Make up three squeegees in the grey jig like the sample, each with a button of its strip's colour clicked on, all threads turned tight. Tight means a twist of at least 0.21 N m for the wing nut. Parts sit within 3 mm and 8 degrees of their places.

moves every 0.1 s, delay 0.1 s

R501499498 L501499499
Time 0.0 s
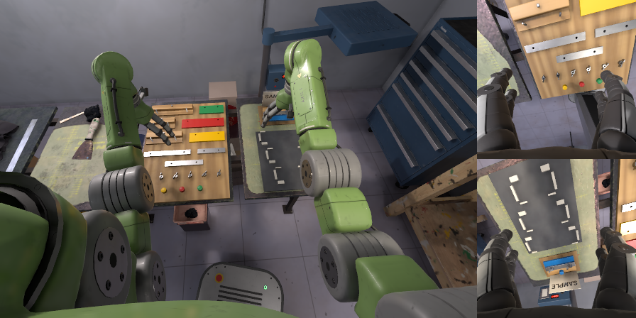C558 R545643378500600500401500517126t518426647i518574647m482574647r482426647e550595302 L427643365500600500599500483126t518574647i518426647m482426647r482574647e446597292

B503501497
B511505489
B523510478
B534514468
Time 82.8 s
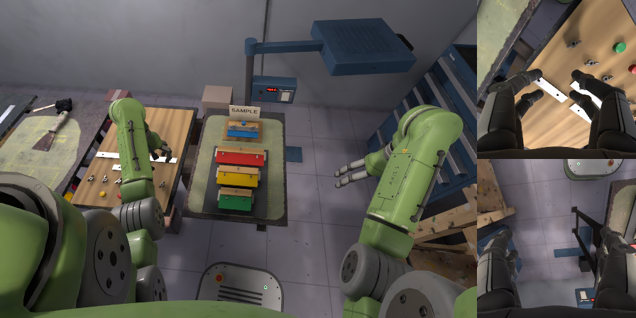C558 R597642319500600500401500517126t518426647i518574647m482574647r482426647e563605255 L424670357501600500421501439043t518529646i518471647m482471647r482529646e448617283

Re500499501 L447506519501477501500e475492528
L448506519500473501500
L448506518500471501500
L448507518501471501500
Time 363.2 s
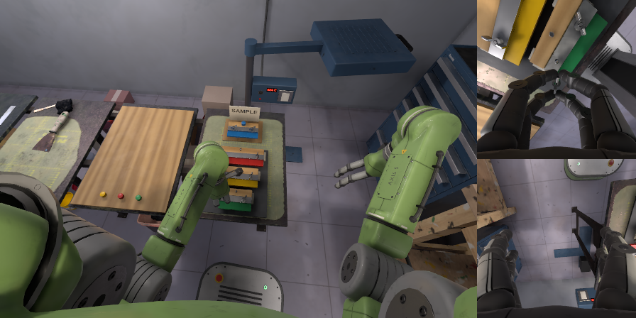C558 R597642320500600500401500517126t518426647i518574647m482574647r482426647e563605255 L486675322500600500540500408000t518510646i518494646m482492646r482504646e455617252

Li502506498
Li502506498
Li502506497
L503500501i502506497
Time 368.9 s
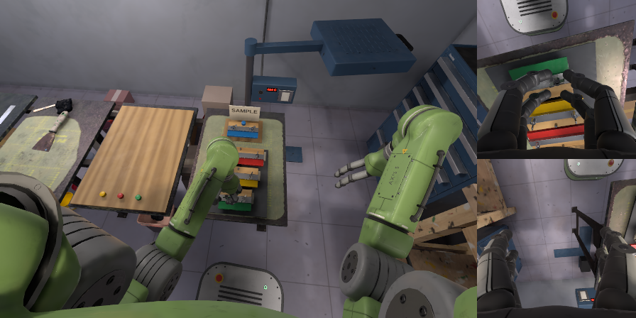C558 R597642320500600500401500517126t518426647i518574647m482574647r482426647e563605255 L492675323499600495403500524015t518516647i518485646m482484646r482514646e458623258

L506500496496438499500e500491500
L507502498497438499500e499495499
L507504502498438499500
L505507504499438500500
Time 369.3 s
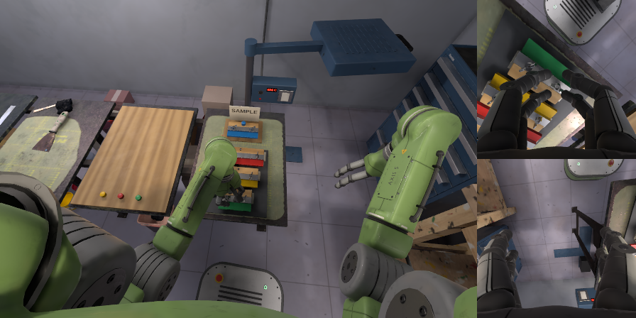C558 R597642319500600500401500517126t518426647i518574647m482574647r482426647e563605255 L495676322506599492421500439015t518515646i518485646m482485646r482516646e458620258

L504508506500438500500
L502507507501438500500
L500504504
L499502497501511499500
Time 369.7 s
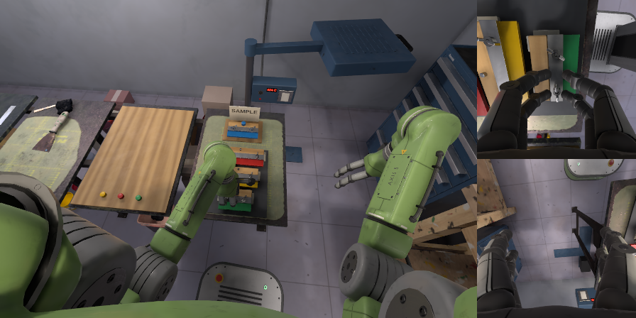C558 R597643319500600500401500517126t518426647i518574647m482574647r482426647e563605255 L497679325510600499494499400015t518515646i518485646m482485646r482516646e457618256

L498500493500548499500
L497500492500561500500
L495500493500563500500e503508505
Re500500501 L493499494500562500500e502510505
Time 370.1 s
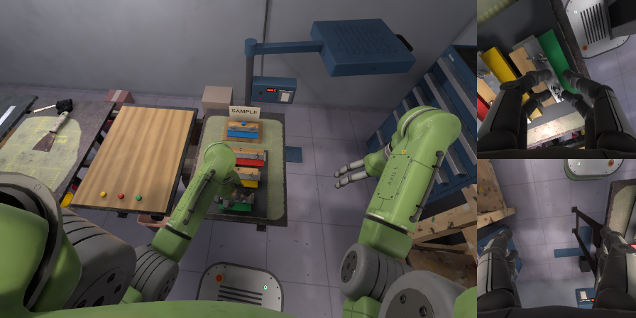C558 R597643320500600500401500517126t518426647i518574647m482574647r482426647e563605255 L496679322508599493436500423015t518515646i518485646m482485646r482516646e458619257

L492499495500562500500
L492499497500562500500
L491500499500563500500r500499500
L491500501500562500500r500498500
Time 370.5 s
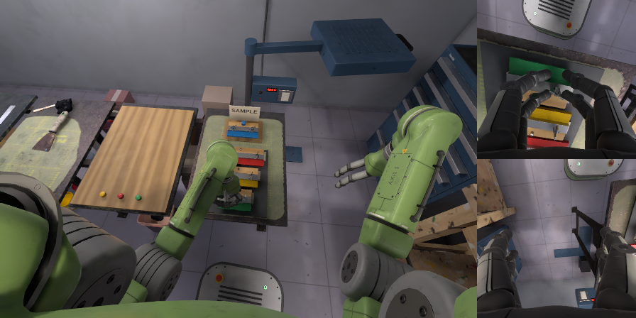C558 R597642319500600500401500517126t518426647i518574647m482574647r482426647e563605255 L492679321500599490400500501015t518515646i518485646m482484646r482517646e458622258

L492500503500563500500
L493500504500562501500r500498500
L494499506500562501500
L496499507500562500500r500498500
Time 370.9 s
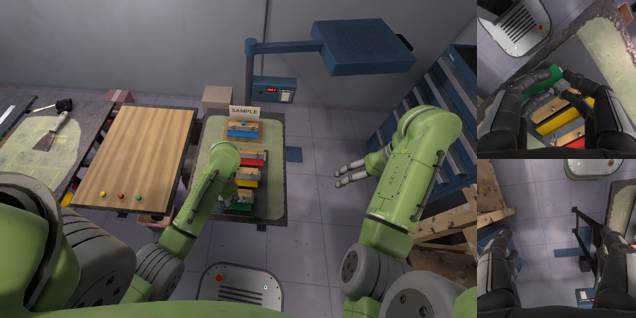C558 R597642320500600500401500517126t518426647i518574647m482574647r482426647e563605255 L489679322492599493439500579015t518515646i518485646m482484646r482516647e459626259

L498499503500535500500m500501500
L500497497501488500500r500498500e500500500
L503494493500452500500
L504493492500439500500
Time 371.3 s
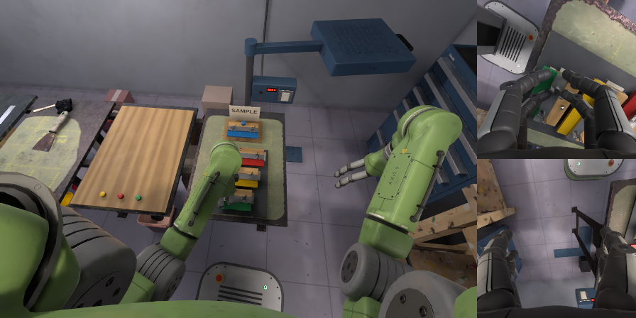C558 R597642319500600500401500517126t518426647i518574647m482574647r482426647e563605255 L489678323490599496457500590015t518515646i518485646m482484647r482515647e459628259

L506494493500437500500r500500499
L507494495500438500500r500501499
L507494497500438500500r500501500
L508496499500438500500
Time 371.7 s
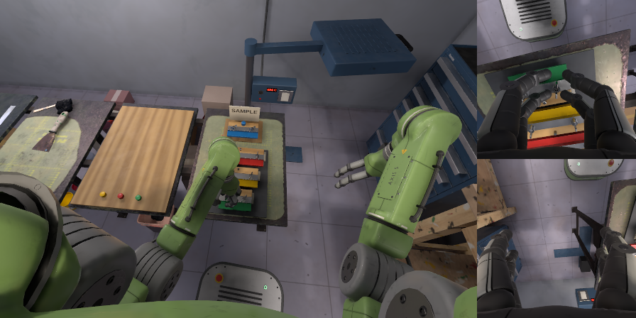C558 R597642319500600500401500517126t518426647i518574647m482574647r482426647e563605255 L492676321497599490403500523015t518515646i518485646m482485647r482515646e459622259

L508497500500437499500e498493497
L507498502500437499500e498496496
L506499504500437500500
L505500505500437500500
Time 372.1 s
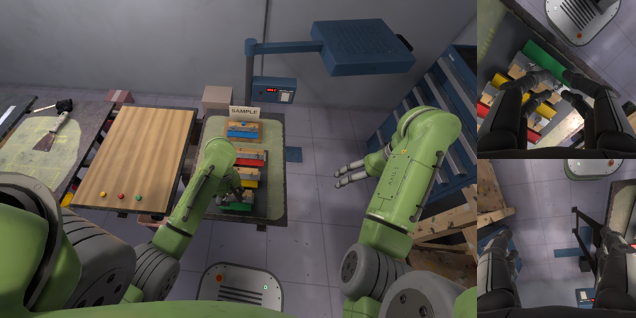C558 R597643319500600500401500517126t518426647i518574647m482574647r482426647e563605255 L495675322507599491421500438015t518515646i518485646m482485647r482515647e458619258

L504500506501438500500
L502499507501438500500e498498495
L500499508500437500500e498501496
L498500508500438500500e498501496
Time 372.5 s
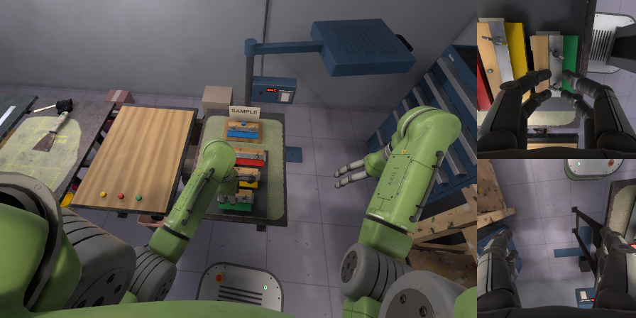C558 R597642320500600500401500517126t518426647i518574647m482574647r482426647e563605255 L497675325510599500499500400015t518515646i518485646m482485647r482515647e457616256

L498500506500451500500
L499499502501475500500
L499499499501493500500
hold
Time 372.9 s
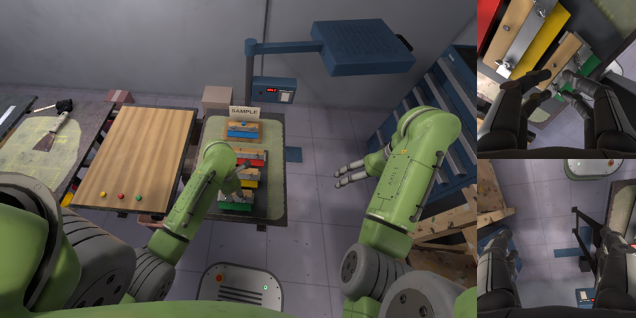C558 R597643319500600500401500517126t518426647i518574647m482574647r482426647e563605255 L496675327509599505552500415015t518515646i518485646m482485647r482515647e457616255

hold
L499508500
L500515499500504500500
L500512496500525500500
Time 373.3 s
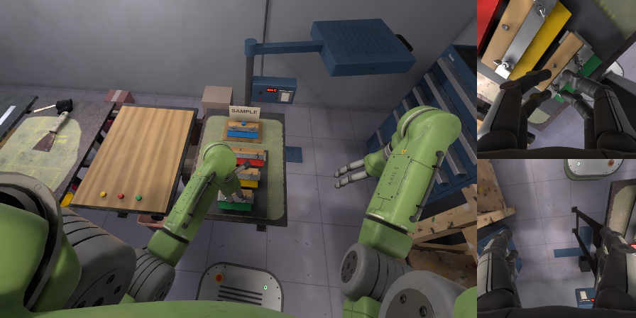C558 R597643320500600500401500517126t518426647i518574647m482574647r482426647e563605255 L496677327509599505552500415015t518515646i518485646m482485647r482515647e457616255

L502504493500548500500
L501500491500560500500
L499500490500563500500
L497500491500563500500
